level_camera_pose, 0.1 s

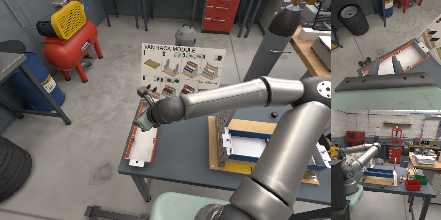R -104 524 373, -56 74 37, 56 0 83, 36. Base. Camera 681, 0 78 63, 100 0 0
R474631343444574537556500583036 B500500500

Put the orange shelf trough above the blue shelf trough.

R477633348451574546569500573036
